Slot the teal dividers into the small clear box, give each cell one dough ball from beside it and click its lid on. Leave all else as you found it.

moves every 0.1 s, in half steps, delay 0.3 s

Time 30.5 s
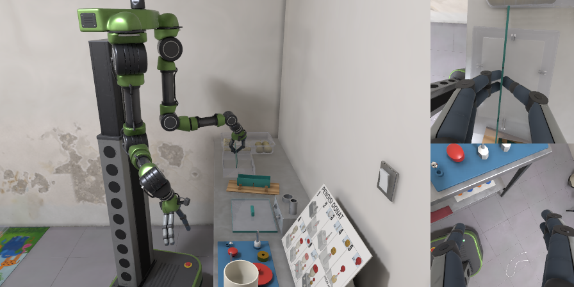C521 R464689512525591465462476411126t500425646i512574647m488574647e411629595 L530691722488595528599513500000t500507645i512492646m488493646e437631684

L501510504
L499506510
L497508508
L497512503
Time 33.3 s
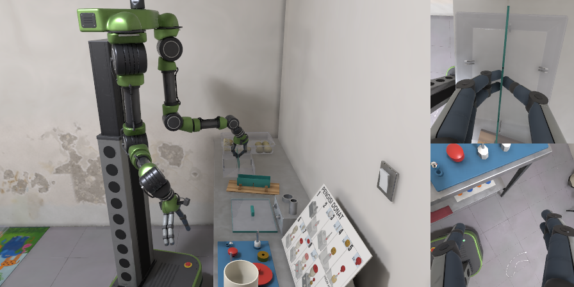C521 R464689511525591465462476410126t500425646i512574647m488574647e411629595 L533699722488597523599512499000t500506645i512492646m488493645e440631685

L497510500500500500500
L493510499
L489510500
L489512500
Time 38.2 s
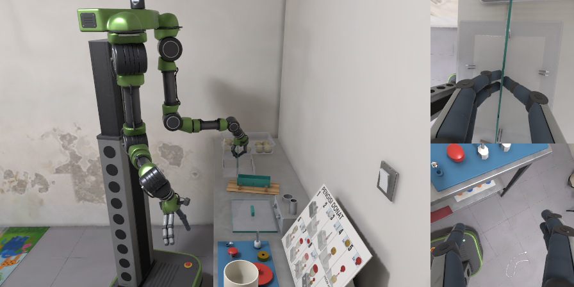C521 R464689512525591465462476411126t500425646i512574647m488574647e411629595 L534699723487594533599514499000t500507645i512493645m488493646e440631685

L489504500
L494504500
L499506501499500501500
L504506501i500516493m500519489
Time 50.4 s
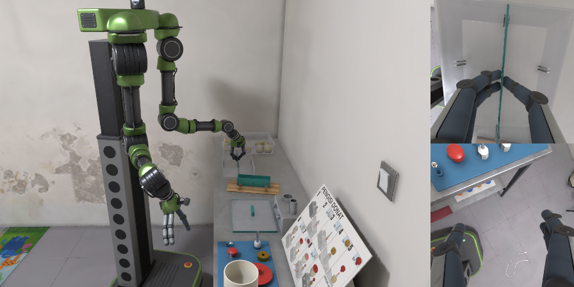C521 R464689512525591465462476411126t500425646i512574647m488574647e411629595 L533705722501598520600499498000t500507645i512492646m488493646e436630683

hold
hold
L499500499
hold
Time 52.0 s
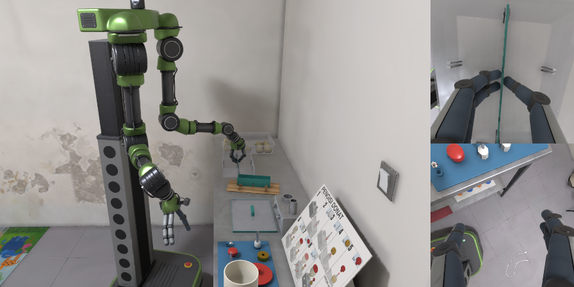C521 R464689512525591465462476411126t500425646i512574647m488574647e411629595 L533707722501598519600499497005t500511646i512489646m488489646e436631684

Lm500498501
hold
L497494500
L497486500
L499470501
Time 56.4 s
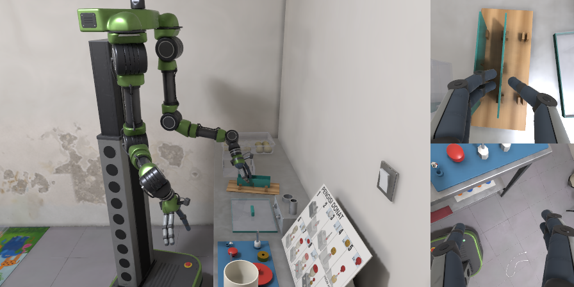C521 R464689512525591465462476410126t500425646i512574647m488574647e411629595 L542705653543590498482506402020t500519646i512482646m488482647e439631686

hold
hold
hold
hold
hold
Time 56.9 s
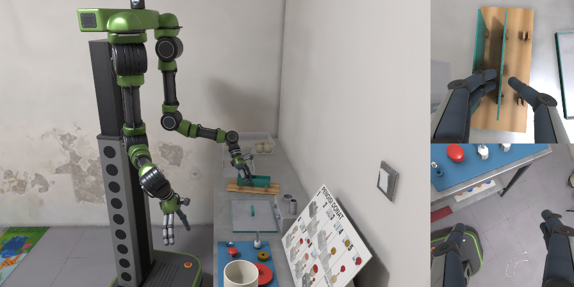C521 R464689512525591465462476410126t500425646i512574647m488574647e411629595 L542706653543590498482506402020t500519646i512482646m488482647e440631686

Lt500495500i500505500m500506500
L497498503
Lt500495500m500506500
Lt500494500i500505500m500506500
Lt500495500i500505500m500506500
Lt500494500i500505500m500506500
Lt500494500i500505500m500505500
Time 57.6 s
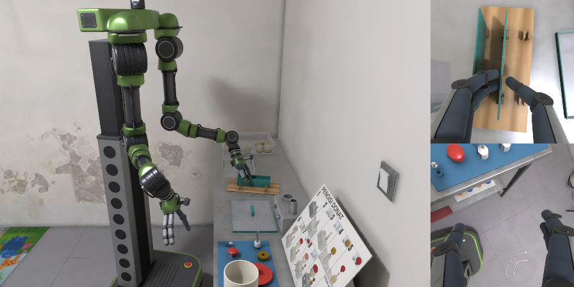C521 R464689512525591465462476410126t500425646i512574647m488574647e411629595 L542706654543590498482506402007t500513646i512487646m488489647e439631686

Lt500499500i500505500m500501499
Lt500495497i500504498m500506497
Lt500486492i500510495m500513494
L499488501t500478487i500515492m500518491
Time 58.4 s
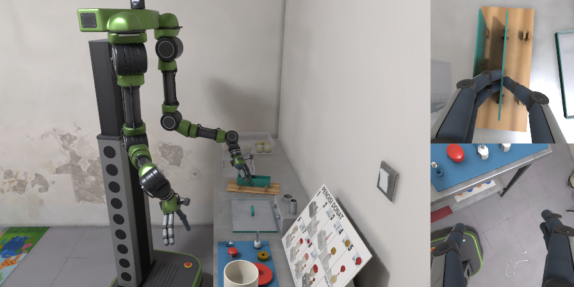C521 R464689512524591465462476410126t500425646i512574647m488574647e411629595 L542704654543590498482506402000t500507645i512492646m488493647e439631686

L482404552500496500500
L473430581500494500500
L466462605500490500500t500480489m500520489
L461486619503490500500
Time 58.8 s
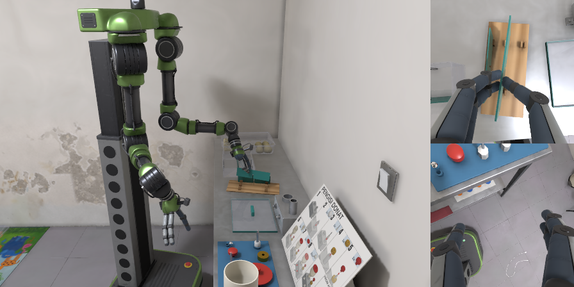C521 R464689511525591465462476410126t500425646i512574647m488574647e411629595 L541689658543590498482506402000t500506644i512492646m488493647e435630687

L458498625503488500500
L458500625503488500500
L456502626503488500500
L458502625503488500500
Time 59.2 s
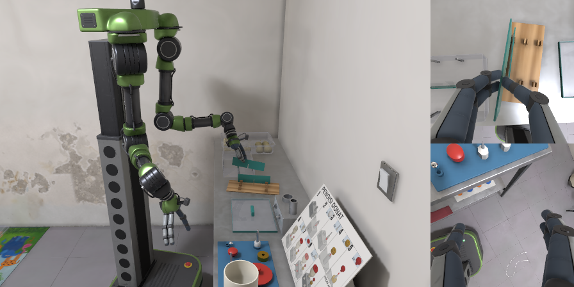C521 R464689512525591465462476410126t500425646i512574647m488574647e411629595 L535684676543590500488506401000t500506644i512492646m488493647e428630684

L458504625503488500500t500481490m500521489
L463508610503488500500
L472518588
L482524555501494501500
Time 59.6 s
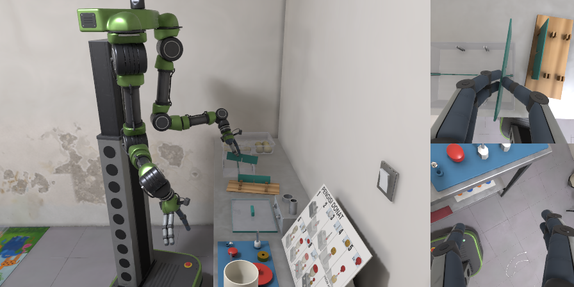C521 R464689512525591465462476410126t500425646i512574647m488574647e411629595 L528685697543590504494507400000t500506644i512492646m488493647e426629679

L492526528
L496520510
L497514503
L497508500
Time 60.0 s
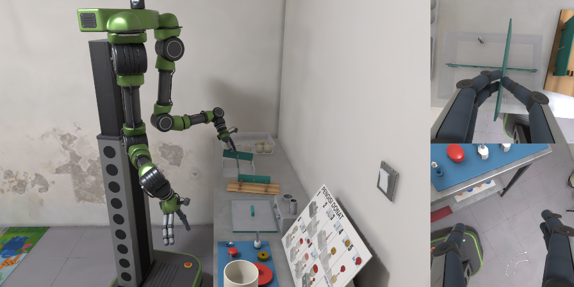C521 R464689512525591465462476411126t500425646i512574647m488574647e411629595 L525688708543590506498507400000t500506644i512492646m488493647e428629677

hold
hold
hold
Lt500482491i500519490
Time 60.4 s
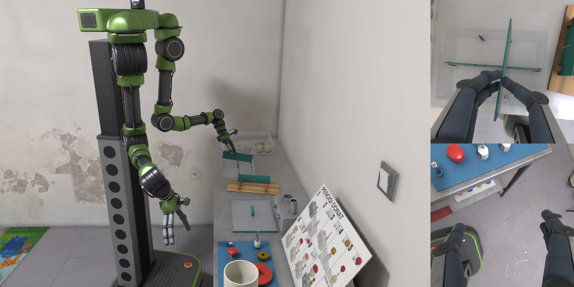C521 R464689512525591465462476411126t500425646i512574647m488574647e411629595 L524690709542590506499507400000t500506644i512492646m488493647e429629677

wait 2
L503504492501494499500
L506508486500488497500
L504514484
L500514492
L494510497
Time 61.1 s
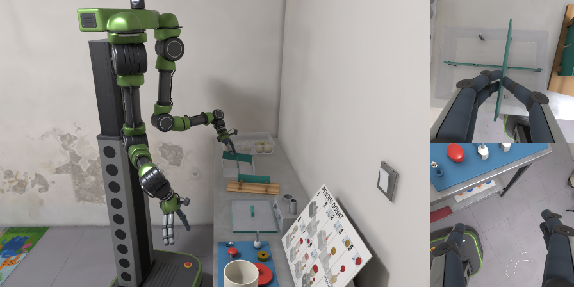C521 R464689512525591465462476411126t500425646i512574647m488574647e411629595 L525690708542590507500508400000t500506644i512492646m488493647e428629677

L489506500
L490508501
L494514500
L497520500
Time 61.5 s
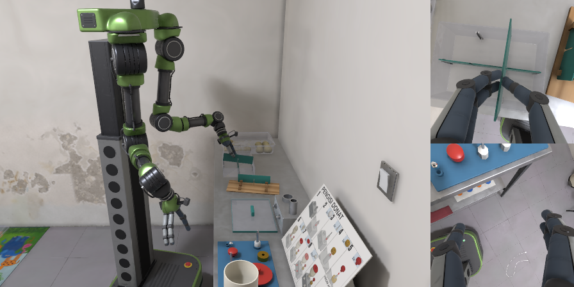C521 R464689512525591465462476411126t500425646i512574647m488574647e411629595 L525692706543590508504508400000t500506644i512492646m488493647e426629676

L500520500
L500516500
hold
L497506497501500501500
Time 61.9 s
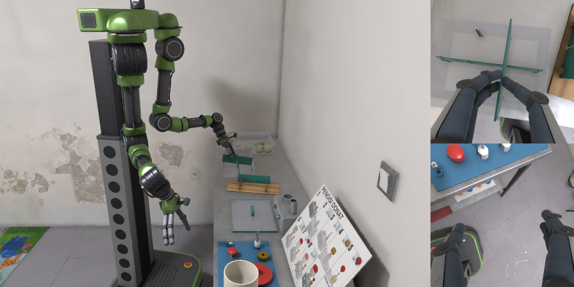C521 R464689512525591465462476411126t500425646i512574647m488574647e411629595 L524695707543590508504507400000t500506644i512492646m488493647e426629676

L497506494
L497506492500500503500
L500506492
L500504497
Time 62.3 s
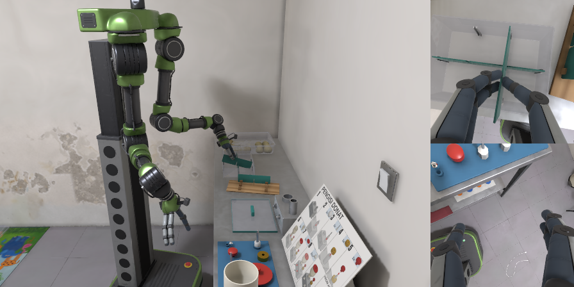C521 R464689512525591465462476411126t500425646i512574647m488574647e411629595 L524696706542590509504508400000t500506644i512492647m488493647e427629677

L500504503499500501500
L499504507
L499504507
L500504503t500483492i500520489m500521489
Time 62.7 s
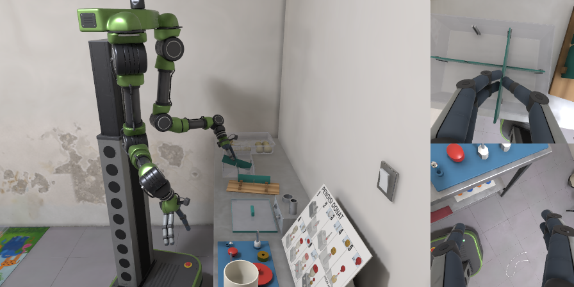C521 R464689512525591465462476411126t500425646i512574647m488574647e411629595 L524697705541591509504508400000t500506644i512492646m488493647e427629677

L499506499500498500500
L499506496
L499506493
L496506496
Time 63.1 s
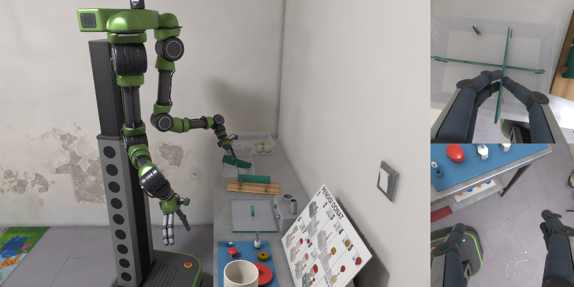C521 R464689511525591465462476410126t500425646i512574647m488574647e411629595 L524697706540591509503508400000t500507645i512492646m488493647e428629678

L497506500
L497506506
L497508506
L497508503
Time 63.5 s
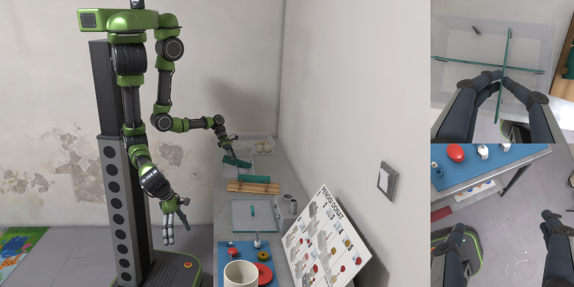C521 R464689512525591465462476411126t500425646i512574647m488574647e411629595 L525697705540591509504508400000t500507645i512493646m488493647e427629678

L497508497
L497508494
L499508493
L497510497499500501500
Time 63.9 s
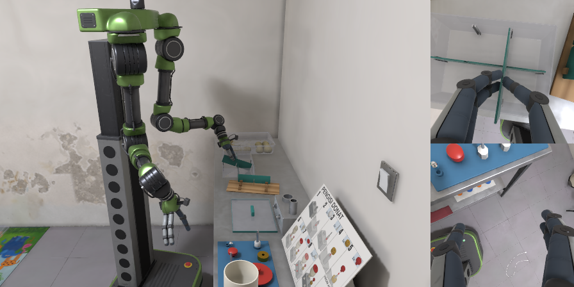C521 R464689511525591465462476410126t500425646i512574647m488574647e411629595 L525697706540591509504508400000t500507645i512493646m488494647e428629678

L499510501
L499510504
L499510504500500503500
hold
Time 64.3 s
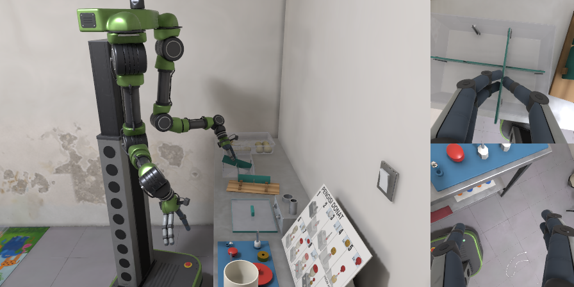C521 R464689512525591465462476410126t500425646i512574647m488574647e411629595 L525697705540591509504508400000t500507645i512493646m488493647e427629678

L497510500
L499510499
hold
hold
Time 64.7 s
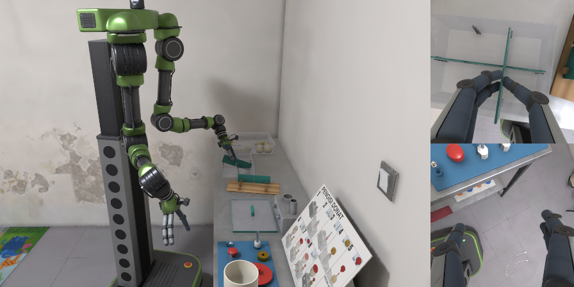C521 R464689511525591465462476410126t500425646i512574647m488574647e411629595 L525697706539592509504508400000t500507645i512493646m488494647e428629678

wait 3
L497506500t500491496i500510495m500511495
L497504500t500501500i500501500m500501500
Lt500501500i500499500m500499500
L497502500499500501500t500502500i500497500m500498500
L500500500499500504500t500503500i500496500m500496500
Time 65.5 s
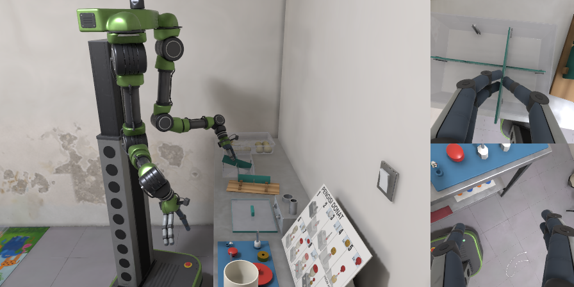C521 R464689511525591465462476410126t500425646i512574647m488574647e411629595 L525697706539592509504508400000t500508645i512492646m488493647e428629678

L500498500499502510500t500508500i500492500m500491500
L501498501500502517500t500509500m500491499
L501498501499504524500i500494500
L504500501497504531500i500497500m500497500
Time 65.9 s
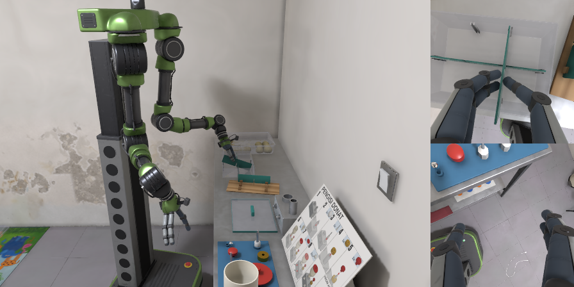C521 R464689512525591465462476411126t500425646i512574647m488574647e411629595 L525698706537593508503508400007t500512645i512488647m488488647e429630678

L503500500497506537500
L503500500499506538500
L503498500499506535500
L503500500497504531500
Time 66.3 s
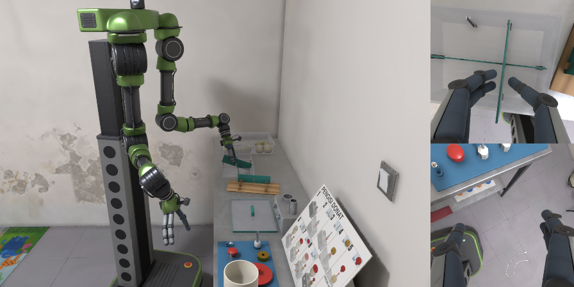C521 R464689512525591465462476411126t500425646i512574647m488574647e411629595 L525698706522597507500507400020t500519645i512482647m488482647e436630683

L501500501499504524500
L500498500499502516500
L500498500
L497498500500500503500
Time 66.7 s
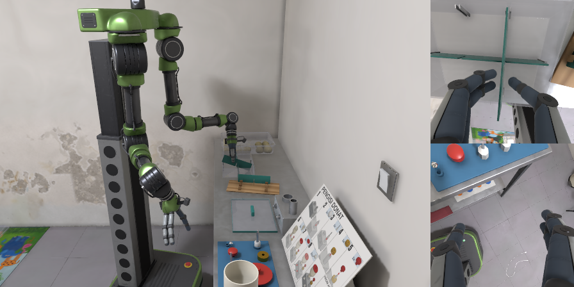C521 R464689512524591465462476411126t500425646i512574647m488574647e411629595 L525698706503600505496506400020t500519645i512482647m488482647e445631687

hold
hold
hold
hold
hold
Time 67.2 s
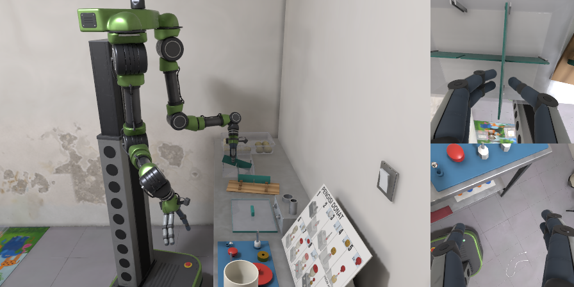C521 R464689512524591465462476411126t500425646i512574647m488574647e411629595 L525698706500600505495505400020t500519645i512482647m488482647e447631688

hold
L497500500500500494500t500496500i500505500m500505500
L497500500499500490500
L497500500500500489500t500496500i500505500m500505500
L497500500500500489500t500496500i500505500m500505500
Lt500496500i500505500m500505500
Lt500496501i500505500m500505500
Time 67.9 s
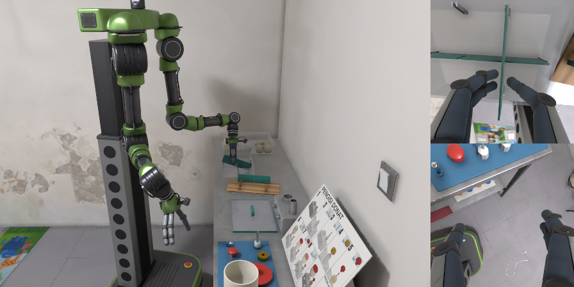C521 R464689512524591465462476411126t500425646i512574647m488574647e411629595 L525698706504600505495505400012t500515645i512486647m488486647e445631687

Lt500496501i500505500m500506500
Lt500495500i500505500m500506500
Lt500498500i500502500m500502500
Lt500491496i500507497m500506497
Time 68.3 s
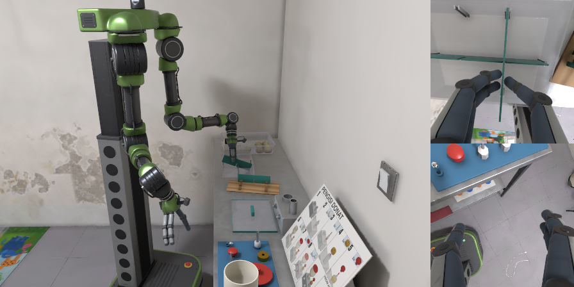C521 R464689512525591465462476411126t500425646i512574647m488574647e411629595 L525698706507600505495506400002t500511646i512492647m488492647e444631686

Lt500483490i500513493m500512493
Lt500477486i500518490m500517490
L497496500t500479488
L497492500m500517491
L497486500500500497500
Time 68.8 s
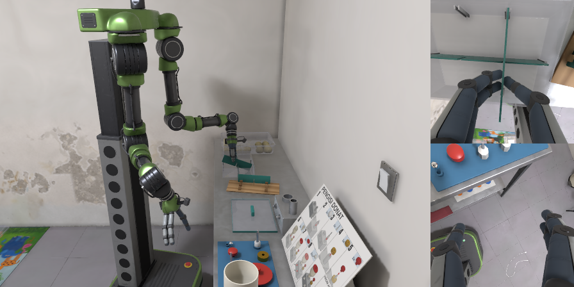C521 R464689512525591465462476411126t500425646i512574647m488574647e411629595 L525698706507600505495506400000t500508645i512494646m488494646e444631686

L497480500500500492500
L494478500499500484500
L493476501499500476500
L492474503500500469500
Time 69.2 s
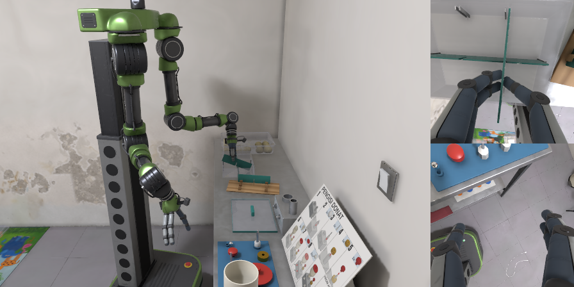C521 R464689512524591465462476411126t500425646i512574647m488574647e411629595 L525697706508600505495506400000t500508644i512494646m488494646e443631686

L492474503500500466500
L492478506500500466500
L493484510500500469500
L494490514501500476500
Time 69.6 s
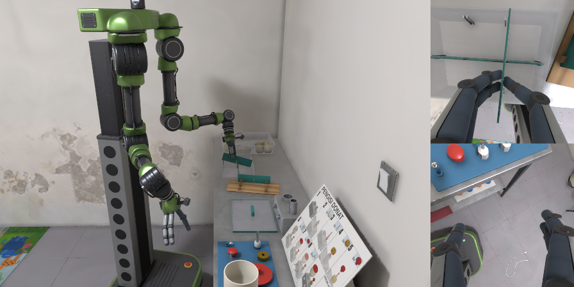C521 R464689512524591465462476411126t500425646i512574647m488574647e411629595 L525693706521598505496506400000t500508644i512494646m488494646e435630682

L497496514501500482500
L499500513
L499502507500500494500
L499502504
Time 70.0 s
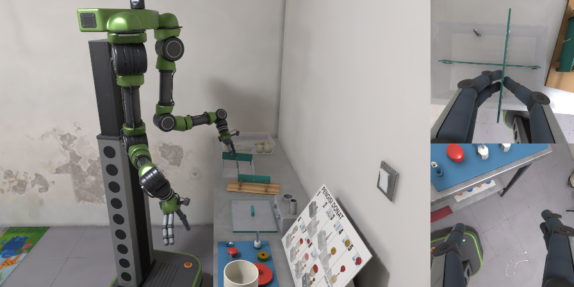C521 R464689512525591465462476411126t500425646i512574647m488574647e411629595 L524690707537593505497507400000t500508644i512494646m488494646e430630678

hold
hold
hold
hold
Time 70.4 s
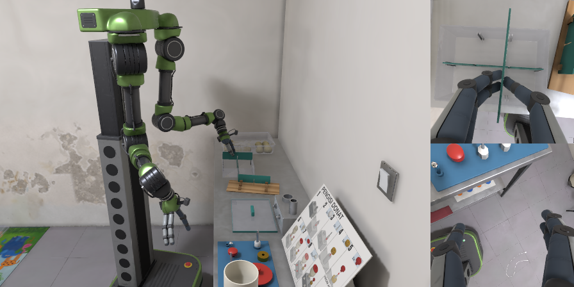C521 R464689512525591465462476411126t500425646i512574647m488574647e411629595 L524691709540591505497507400000t500508644i512494646m488494646e430630678

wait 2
L500504492500496492500
L501508484500492486500
L500514483
L499514490
L494510497500498497500
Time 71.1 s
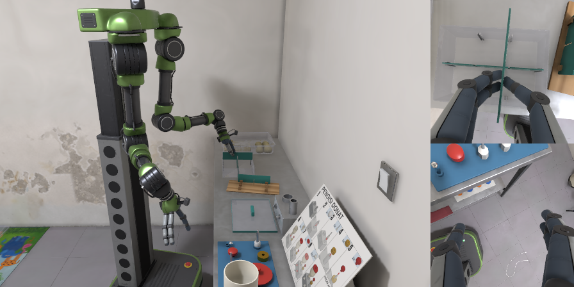C521 R464689512524591465462476411126t500425646i512574647m488574647e411629595 L525691708543590506499507400000t500508644i512494646m488494646e428629677

L492506500t500480489i500518490
L492508500
L494512500
L497520500
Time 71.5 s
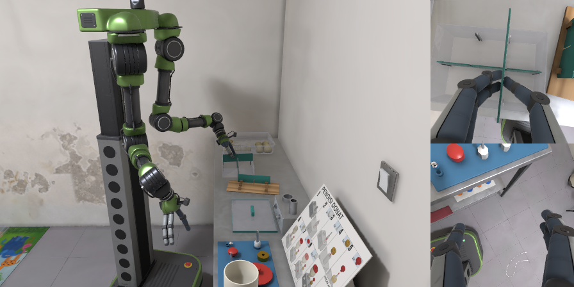C521 R464689512525591465462476411126t500425646i512574647m488574647e411629595 L524693706546589507502507400000t500508644i512494646m488494646e426629676

L499522499
L500516500
L500508500
L499504499
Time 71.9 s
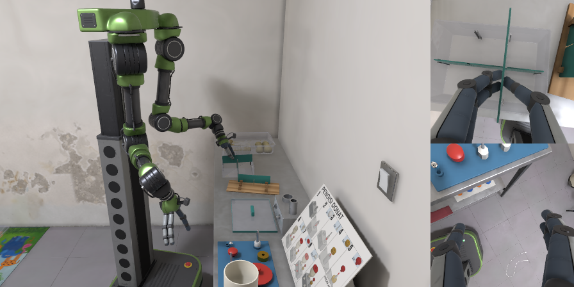C521 R464689512525591465462476411126t500425646i512574647m488574647e411629595 L524696706546589507502507400000t500508644i512494646m488494646e426629676

L499504496500500503500
L500502492
L500502492500500503500
L499502496
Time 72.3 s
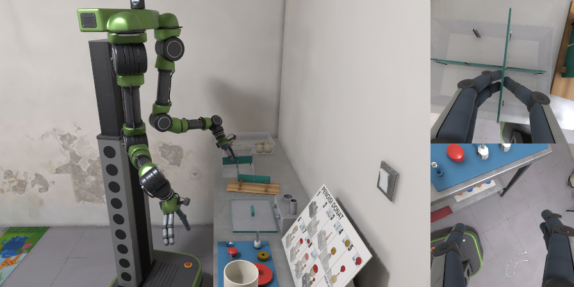C521 R464689512525591465462476411126t500425646i512574647m488574647e411629595 L524698706546589507502507400000t500508644i512494646m488494646e426629676

L500502503500500503500
L499502507
L500502508
L499502504
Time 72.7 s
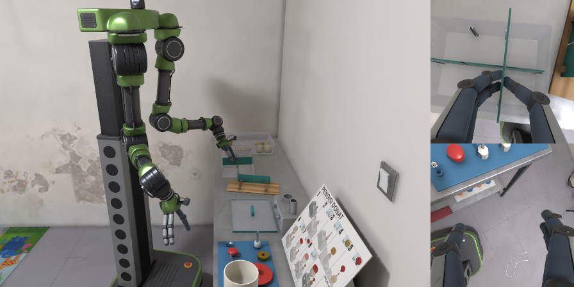C521 R464689512525591465462476411126t500425646i512574647m488574647e411629595 L524698705544589507502507400000t500508644i512494646m488494646e426629676

L499500499
L499500493
L500500492
L499502496
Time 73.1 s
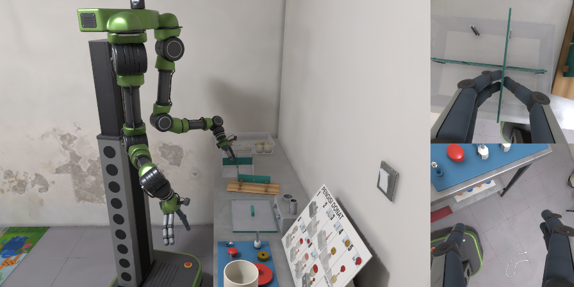C521 R464689512525591465462476411126t500425646i512574647m488574647e411629595 L524699706543590507502507400000t500508644i512494646m488494646e427629677

L500502503
L499502507
L499500510
L499500504
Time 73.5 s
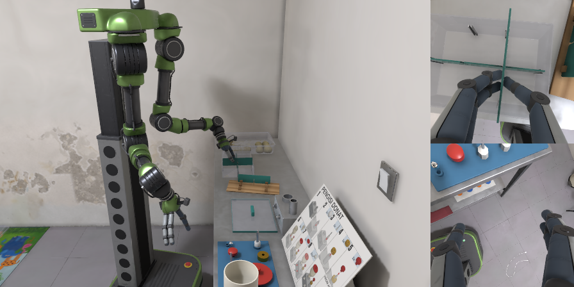C521 R464689512525591465462476411126t500425646i512574647m488574647e411629595 L524699705543590507502507400000t500508644i512494646m488494646e427629677

L499500499
L499500493
L497500492
L499500496
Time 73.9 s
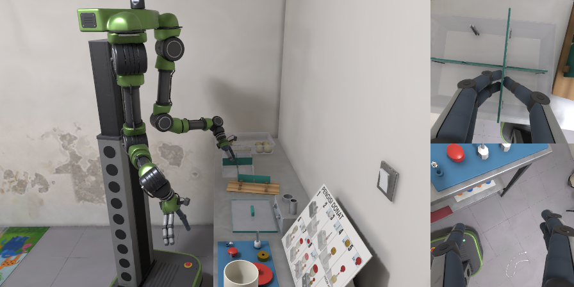C521 R464689512525591465462476411126t500425646i512574647m488574647e411629595 L524699706543590507502507400000t500508644i512494646m488494646e427629677

L500502503499500501500
L500502506
L500500508500500503500
L499500504t500481490i500519490
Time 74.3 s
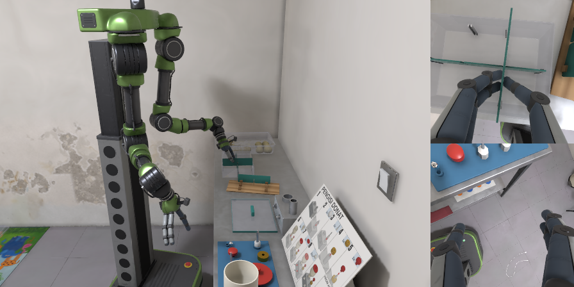C521 R464689512525591465462476411126t500425646i512574647m488574647e411629595 L524699705543590507501507400000t500508644i512494646m488494646e427629677

L499500499
hold
hold
hold
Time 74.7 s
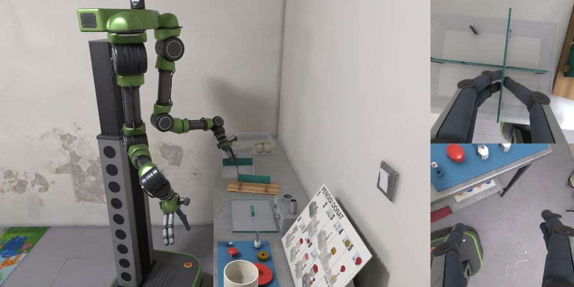C521 R464689512525591465462476411126t500425646i512574647m488574647e411629595 L524700706542590507501507400000t500508644i512494646m488494646e428629677

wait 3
L499498504
L499500504500500503500
hold
hold
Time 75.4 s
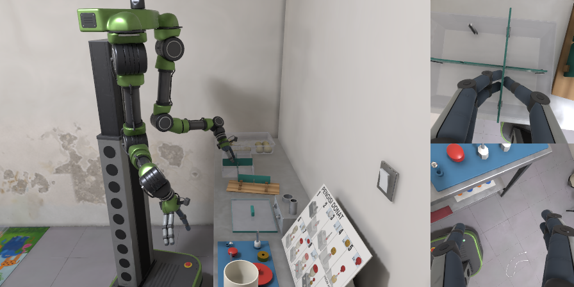C521 R464689512525591465462476411126t500425646i512574647m488574647e411629595 L524700705542590507501507400000t500508644i512494646m488494646e427629677

L499500499
L499502499
hold
L499502501
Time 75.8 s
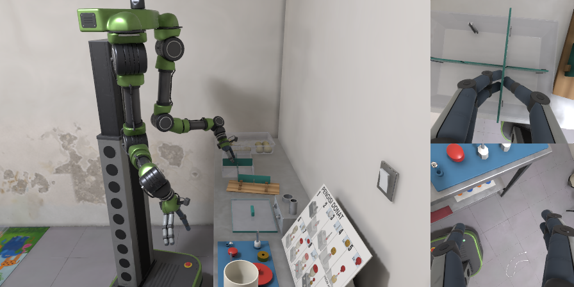C521 R464689512525591465462476411126t500425646i512574647m488574647e411629595 L524700706541591507501507400000t500508644i512494646m488494646e428629678

L499502501
L499504501
hold
hold
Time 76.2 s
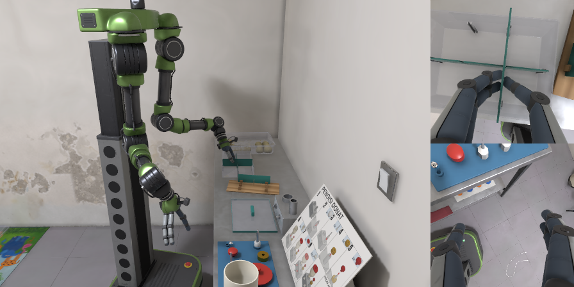C521 R464689512525591465462476411126t500425646i512574647m488574647e411629595 L524700706541591507501507400000t500508644i512494646m488494646e428629678

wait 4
L500510500500500497500
L499522499
L499532499
L497532500
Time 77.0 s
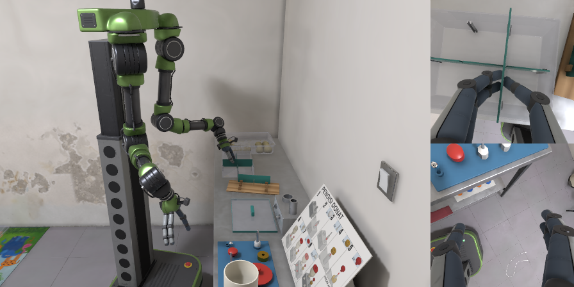C521 R464689512525591465462476411126t500425646i512574647m488574647e411629595 L524701706541591507501507400000t500508644i512494646m488494646e428629678

L497528500
L499520501
L500512500
L500506500
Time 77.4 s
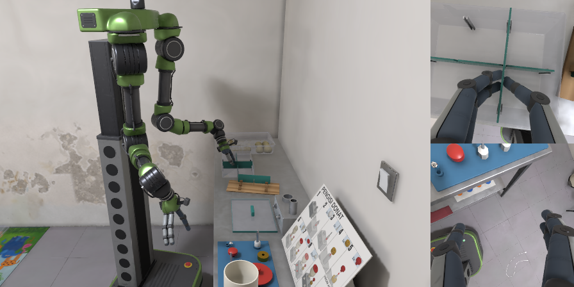C521 R464689512525591465462476411126t500425646i512574647m488574647e411629595 L524706705542591507501507400000t500508644i512494646m488494646e429629678

hold
hold
Lt500486493i500515492m500514493
Lt500495498i500505498m500505498
